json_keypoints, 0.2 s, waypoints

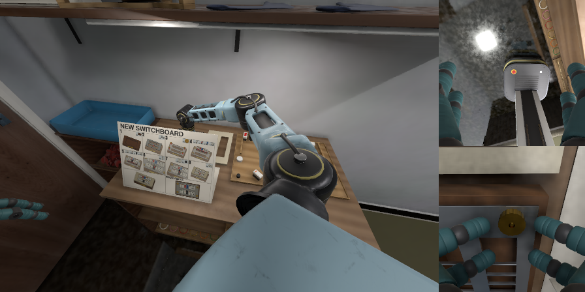R 549 -418 43, 8 3 -100, -41 91 0, 38, tips 18 -27 111, 19 28 112, -19 24 109, -19 -24 109. L 523 142 271, 0 0 -100, 0 -100 0, 112, tips 19 66 131, 19 -66 131, -19 -66 131, -19 66 131. Base. Head -54 46. Camera 101 -66 625, 40 -57 -72, -81 -58 0
{"right": {"points": [539.5, -422.1, 163.0, 560.7, -444.9, 43.5, 536.7, -392.0, 43.3], "thumb": [18.4, -26.7, 110.9], "index": [18.6, 27.5, 111.7], "middle": [-18.6, 24.2, 109.0], "ring": [-18.6, -24.5, 109.2]}, "left": {"points": [523.1, 142.2, 390.7, 522.9, 76.4, 270.7, 522.9, 208.1, 270.8], "thumb": [18.6, 66.1, 131.0], "index": [18.6, -66.1, 131.0], "middle": [-18.6, -66.1, 131.0], "ring": [-18.6, 66.1, 131.0]}, "base": [0.0, 0.0, 0.000], "head": [-0.949, 0.799]}

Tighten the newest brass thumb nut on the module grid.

{"right": {"points": [514.4, -439.2, 186.4, 536.6, -461.6, 66.9, 510.1, -408.3, 66.8], "thumb": [18.4, -29.8, 111.0], "index": [18.6, 28.4, 111.5], "middle": [-18.6, 24.8, 109.7], "ring": [-18.6, -25.2, 109.8]}, "left": {"points": [523.5, 141.6, 390.7, 523.3, 75.9, 270.6, 523.3, 207.6, 270.8]}, "base": [0.1, 0.0, 0.000], "head": [-0.946, 0.799]}
